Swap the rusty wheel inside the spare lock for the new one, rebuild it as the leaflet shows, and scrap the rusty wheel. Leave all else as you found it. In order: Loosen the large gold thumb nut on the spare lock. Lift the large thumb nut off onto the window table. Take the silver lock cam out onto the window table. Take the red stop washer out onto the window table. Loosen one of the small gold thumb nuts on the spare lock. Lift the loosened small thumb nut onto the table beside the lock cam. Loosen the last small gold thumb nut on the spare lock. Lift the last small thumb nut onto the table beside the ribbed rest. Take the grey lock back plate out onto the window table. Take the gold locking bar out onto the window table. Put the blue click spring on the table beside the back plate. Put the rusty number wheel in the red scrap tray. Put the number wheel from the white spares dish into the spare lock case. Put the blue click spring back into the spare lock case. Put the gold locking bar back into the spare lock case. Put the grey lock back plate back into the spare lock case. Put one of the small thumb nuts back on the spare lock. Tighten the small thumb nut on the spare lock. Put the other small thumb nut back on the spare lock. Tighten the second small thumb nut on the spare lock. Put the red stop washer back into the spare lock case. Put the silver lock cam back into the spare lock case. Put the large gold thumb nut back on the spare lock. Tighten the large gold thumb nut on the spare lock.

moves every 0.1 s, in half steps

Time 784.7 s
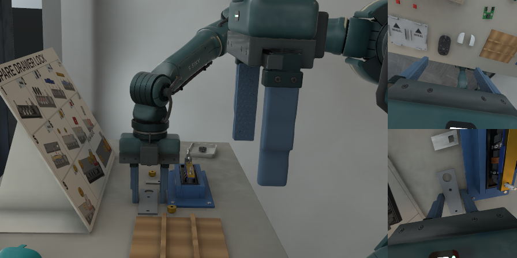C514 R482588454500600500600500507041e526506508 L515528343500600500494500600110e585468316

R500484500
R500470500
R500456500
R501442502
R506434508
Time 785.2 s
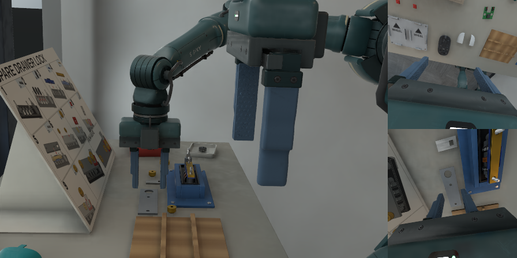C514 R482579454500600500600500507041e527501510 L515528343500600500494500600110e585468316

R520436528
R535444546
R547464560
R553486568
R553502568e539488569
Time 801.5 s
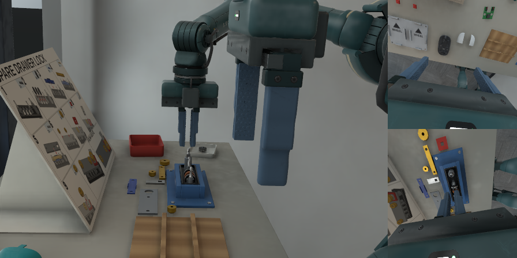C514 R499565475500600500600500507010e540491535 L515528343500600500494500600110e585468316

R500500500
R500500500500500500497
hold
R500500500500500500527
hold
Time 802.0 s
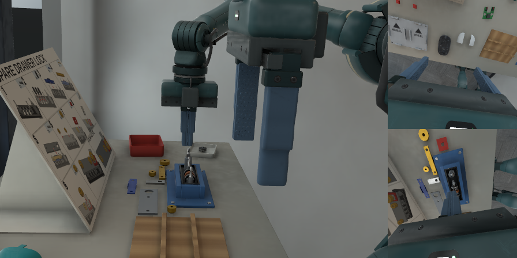C514 R499565475500600500600500507002e540491535 L515528343500600500494500600110e585468316

hold
hold
hold
hold
hold
R502502496
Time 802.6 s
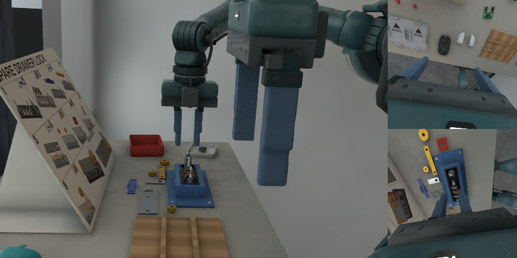C514 R499565475500600500600500507027e540491535 L515528343500600500494500600110e585468316

R505504491
R509512482
R509520477
R508528481
R505534488
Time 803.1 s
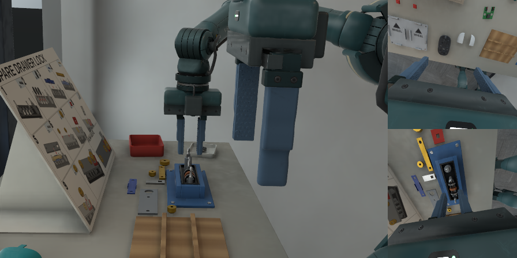C514 R501569471500600500600500507027e538493533 L515528343500600500494500600110e585468316

R503536495
R502536499
R500530500
R500526500
R500520500
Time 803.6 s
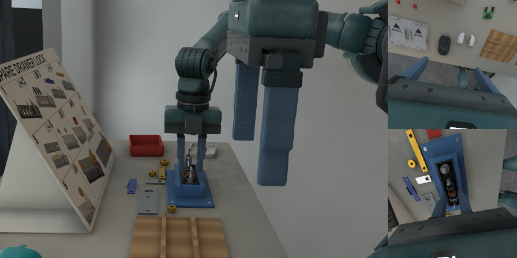C514 R502578470500600500600500507027e536497531 L515528343500600500494500600110e585468316

R500514500
R500510500
R500506500
hold
hold
R500502500500500500497
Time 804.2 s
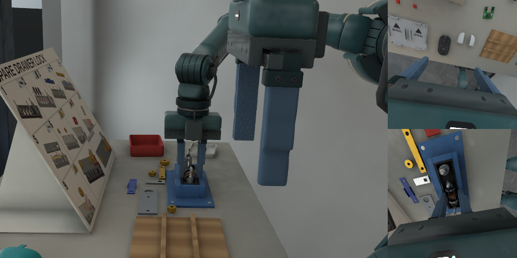C514 R502580470500600500600500507027e536498531 L515528343500600500494500600110e585468316

hold
hold
R500502500500500500497
hold
R500502500500500500497
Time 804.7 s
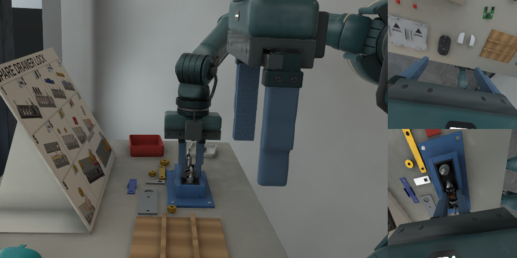C514 R501580470499600500600501507020e536498531 L515528343500600500494500600110e585468316

hold
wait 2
R500498500
R500490500
R500480500
R500472500
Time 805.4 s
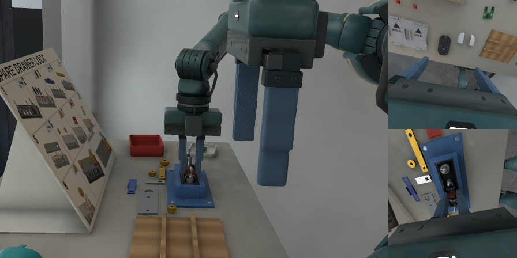C514 R502577470499600500600501507020e536497531 L515528343500600500494500600110e585468316

R500466500
R500460500
R500458500e507476502
R500464500e506478501
R501472502500500497500
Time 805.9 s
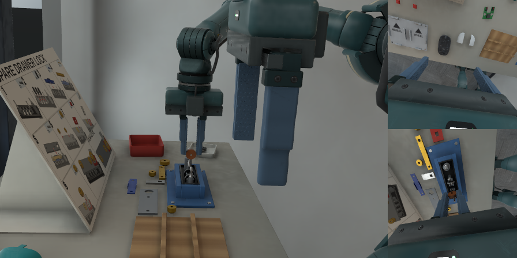C514 R502567470500600500600500507020e538492532 L515528343500600500494500600110e585468316

R500478500
R500486500
R500494500
R500498500
hold
hold
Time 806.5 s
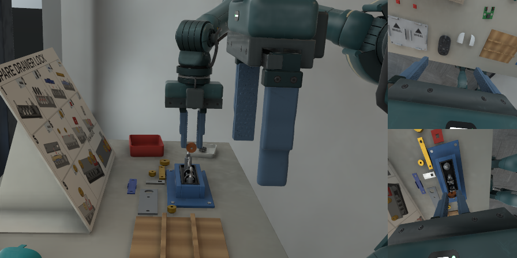C514 R502565470500600500600500507020e538491532 L515528343500600500494500600110e585468316

R497498505
R493496516
R487494531
R480496545
R473498561
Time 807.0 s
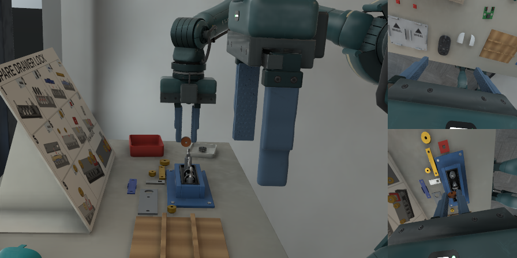C514 R498564478500600500600500507020e541491536 L515528343500600500494500600110e585468316

R467500576501500502500
R462500586e528504534
R460500590
R458500591
R460502593
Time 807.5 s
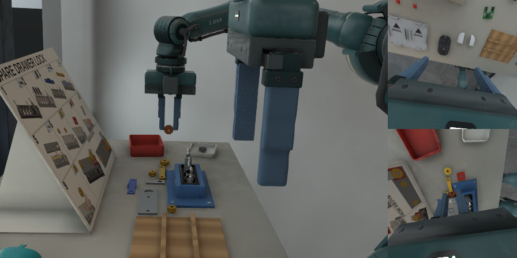C514 R488564503500600500600500507020e547494544 L515528343500600500494500600110e585468316

R459500596
R460500593
R460500593
R460504590e496506498
R464520582e488510492
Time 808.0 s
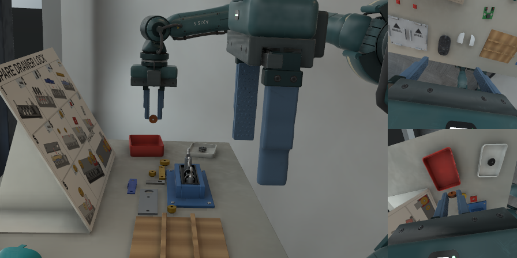C514 R477564528500600500600500507020e549497547 L515528343500600500494500600110e585468316

R468536568
R479546543
R489546522
R496536508
R500524503
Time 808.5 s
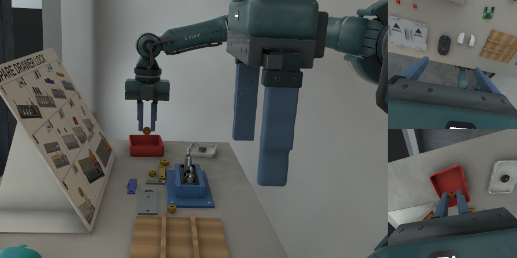C514 R473575537500600500600500507020e545503544 L515528343500600500494500600110e585468316

hold
hold
R499500498
hold
R500500500
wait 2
R500506500498500501500
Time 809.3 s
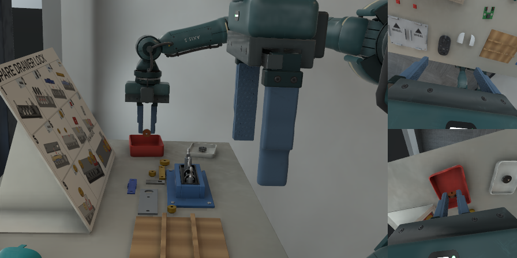C514 R473576537500600501600500507020e545503544 L515528343500600500494500600110e585468316

R500512500
R500524500
R499532498
R499530498
R500524500
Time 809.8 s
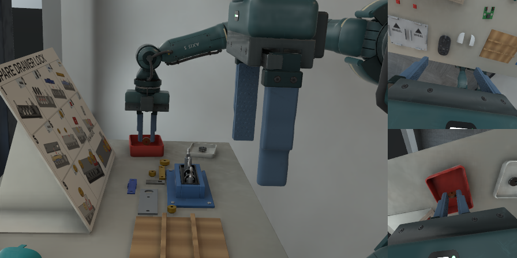C514 R473582536500600500600500507020e545506544 L515528343500600500494500600110e585468316

R500518500
R500512500
hold
hold
R500502500500500500511
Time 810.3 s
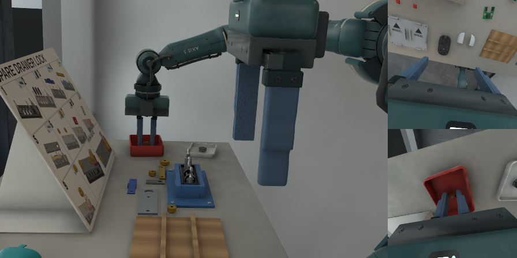C514 R473585536499600500600501507020e544508544 L515528343500600500494500600110e585468316

R500500500
hold
R501496502
R500494500
R498488501
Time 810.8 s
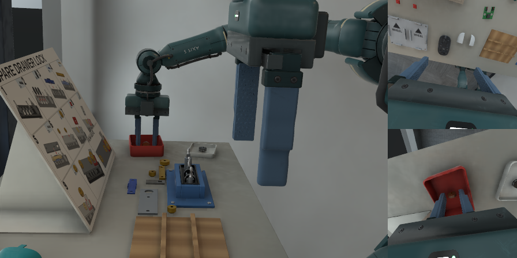C514 R473584537499600500600501507031e544507544 L515528343500600500494500600110e585468316

R500476500
R503466500497500500500
R517462499484502500500
R536464499474504500500
R554474502469506500500
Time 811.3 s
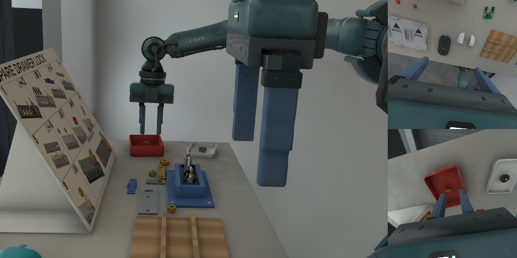C514 R477576537499599490600502506031e550505549 L515528343500600500494500600110e585468316

R567486502466508500500
R571494504466508500500
R571498504467506501500
R572498503467506501500
R571498504467506498500
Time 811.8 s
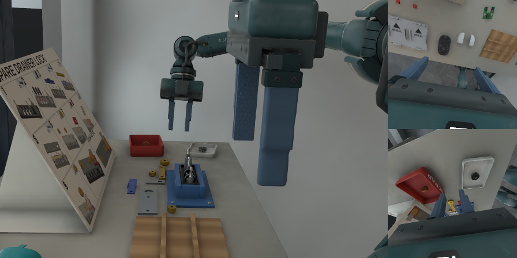C514 R496574537496591460600503498031e571508563 L515528343500600500494500600110e585468316

R568504504467506498500
R563514505466506500500
R545524502467504501500
R527530498467504501500
R512524495467506498500
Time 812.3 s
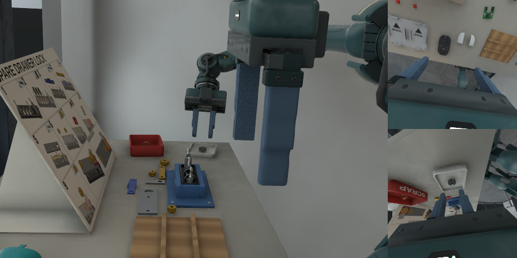C514 R510578537494575434600502493031e583511567 L515528343500600500494500600110e585468316

R503516495470506499500
R499506496482504500500
hold
hold
hold
hold
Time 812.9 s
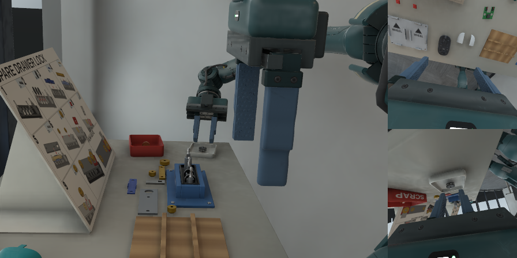C514 R510580537492564424599500489031e581513566 L515528343500600500494500600110e585468316

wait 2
R499506498
R499514498
R499520498
R499522498e487498497
R500520497
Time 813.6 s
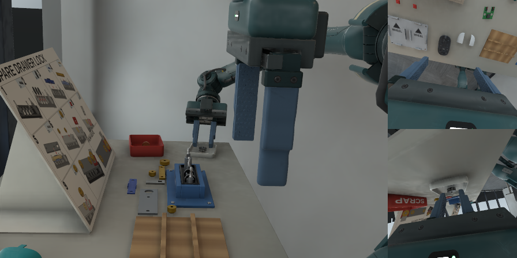C514 R510584536492564424599500490031e579513566 L515528343500600500494500600110e585468316

R500514500500500503500
R501510502
hold
hold
R500502500502500499497
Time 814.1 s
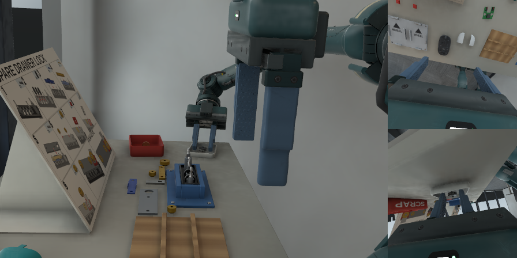C514 R510586536491564424599501489031e578513565 L515528343500600500494500600110e585468316

hold
R502502499500500500497
hold
R500502500500500500497
hold
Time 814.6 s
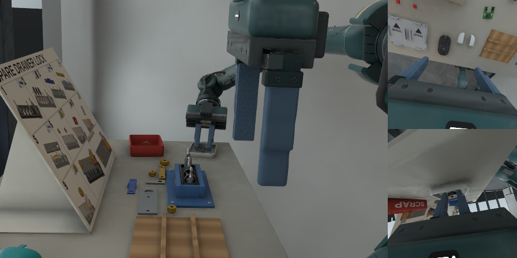C514 R510586536491564424599501489022e578513565 L515528343500600500494500600110e585468316

R500502500500500500497
hold
R500502500500500500497
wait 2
R500498500
R500494500
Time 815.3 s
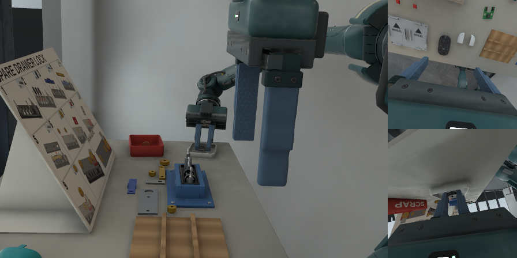C514 R510586536492564424599501489020e579513565 L515528343500600500494500600110e585468316

R500488500
R500480500503500500500
R500472503514498499500
R501462504526498500500
R500446503531498500500
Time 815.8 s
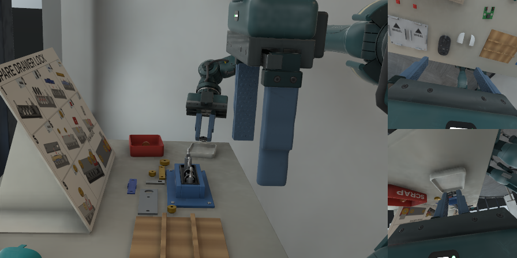C514 R510578537492574433600502491020e583511567 L515528343500600500494500600110e585468316

R500434497533498499500
R498434473532496497500
R495442447530496499500
R493466425531498500500
R493490413531498500500
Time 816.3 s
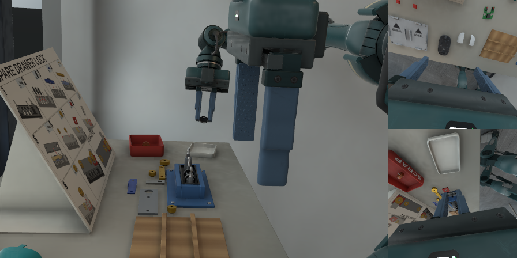C514 R509564524494590458600504494020e585508567 L515528343500600500494500600110e585468316

R493500407530498499500
R492502405530498499500e427476474
R494504404532498497500
R493502407531498500500
R493502407531498500500
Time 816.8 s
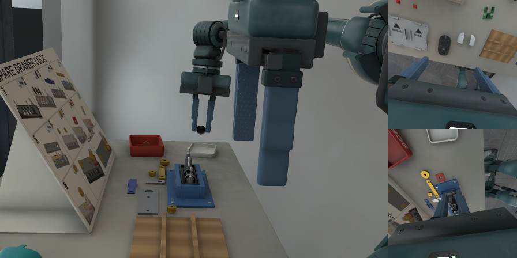C514 R507565501495599484600504497020e565502560 L515528343500600500494500600110e585468316

R493502407530498499500
R492502405530496499500e399468412
R493500407531496500500e404466395
R493498407531498500500e413470385
R493500407530498499500
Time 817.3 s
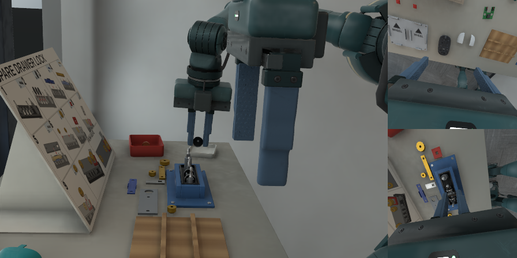C514 R505565473496599516600504501020e539494534 L515528343500600500494500600110e585468316

R492502405532498497500
R495508409531496500500
R496530423531496500500
R497548443531496500500
R497554468530496499500
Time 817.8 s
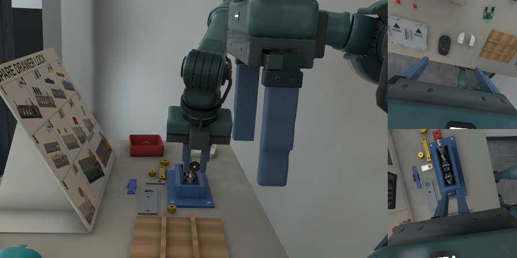C514 R503570454496590543600502504020e525496498 L515528343500600500494500600110e585468316

R497550490530498499500
R500542503531498500500
R501532504528496500500
R500524503518496500500
R500520503
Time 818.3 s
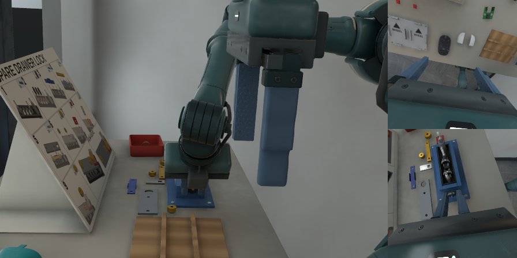C514 R503581453495576565600500507020e525505481 L515528343500600500494500600110e585468316

R501514502
R500508500
hold
hold
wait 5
R498506501497500500500
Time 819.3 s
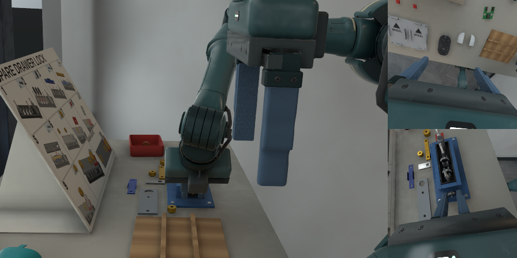C514 R503583453495576564600500507020e525506481 L515528343500600500494500600110e585468316

R497512503
R497514503497500500500
R498512501
R500508500
hold
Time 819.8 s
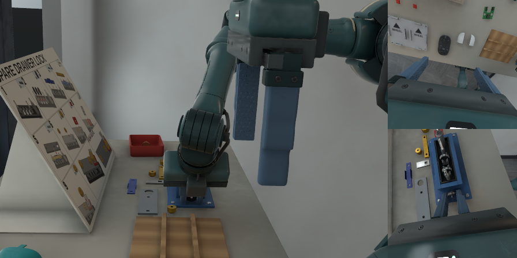C514 R502585453495578563600501507020e525507482 L515528343500600500494500600110e585468316

hold
R500504500500500500512
R500502500
hold
R496502501497500500500
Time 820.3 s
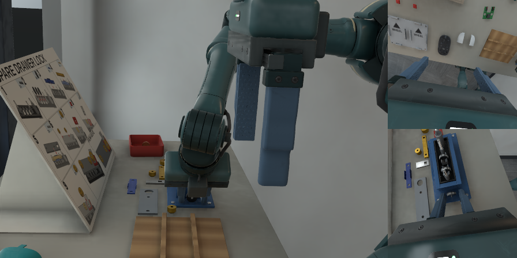C514 R503585453495578563600500507032e525507481 L515528343500600500494500600110e585468316

R496502501484500500500
R497502503472500497500
R498502501466500497500
R501500502465500498500
R502498499462500498500
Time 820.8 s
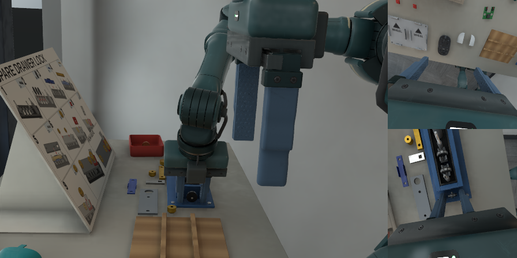C514 R502586454497592539600501507032e524505495 L515528343500600500494500600110e585468316

R500498500463502496500
R500498500463502496500e511496566
R502498499463500496500
R500496500465500498500
R501496502467500498500
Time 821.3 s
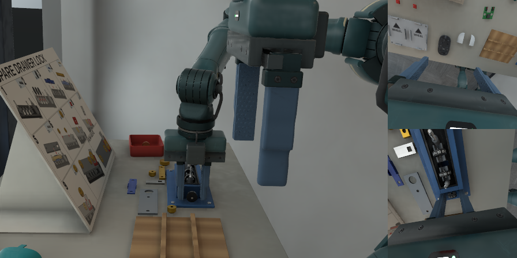C514 R503585454499600506600500507032e528505514 L515528343500600500494500600110e585468316

R501498502480500498500
hold
hold
R500500500500500500500
R500500500
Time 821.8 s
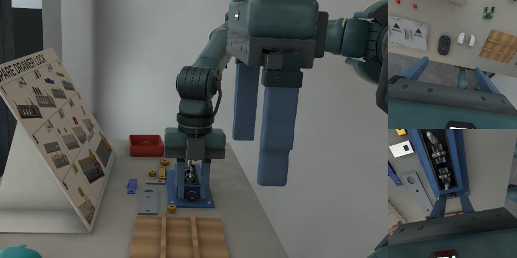C514 R503585454500600500600500507032e529506519 L515528343500600500494500600110e585468316

hold
hold
R500500500500500500497
hold
hold
R500500500500500500497
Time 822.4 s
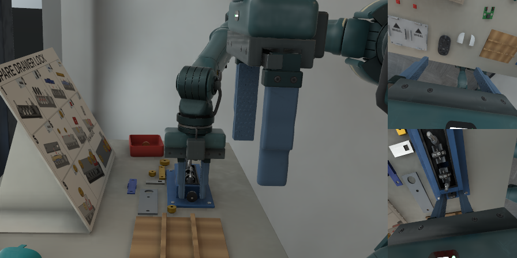C514 R503585453500600500600500507026e529506519 L515528343500600500494500600110e585468316

hold
R500500500500500500497
hold
R500500500500500500497
hold
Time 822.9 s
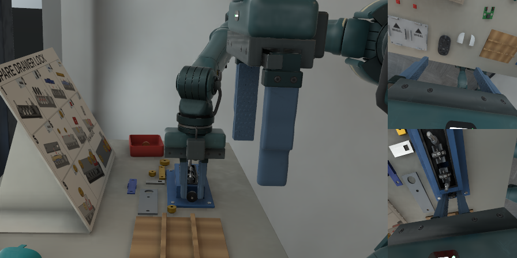C514 R503585453500600500600500507020e529506519 L515528343500600500494500600110e585468316

R500500500500500500497
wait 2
R500498500
R500496500
R500490500
R500482500
R500474500
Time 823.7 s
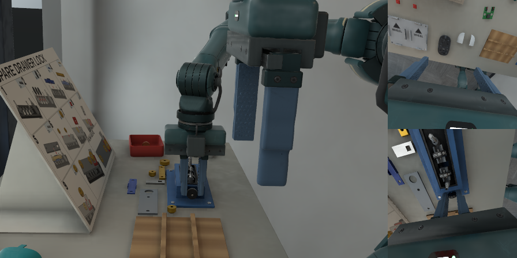C514 R503582453500600500600500507020e530505520 L515528343500600500494500600110e585468316

R500468500
R500458503
R499450508
R498452525
R495460551
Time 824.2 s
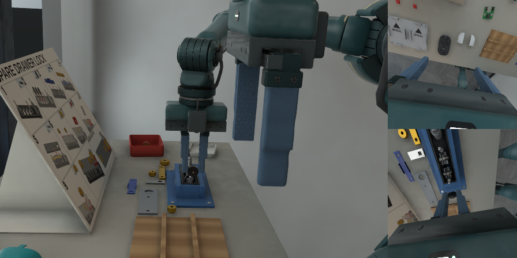C514 R503571456500600500600500507020e532500523 L515528343500600500494500600110e585468316

R495478566
R497506565
R495524548
R498530525
R499526508
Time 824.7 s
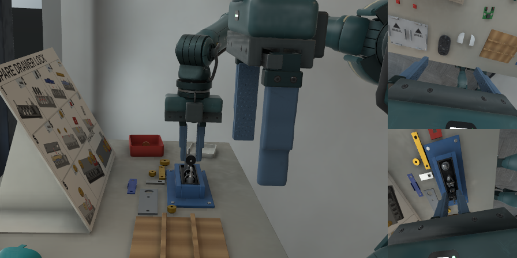C514 R502572470500600500600500507020e537501534 L515528343500600500494500600110e585468316

R500518503
R500510500
Re500496500
hold
hold
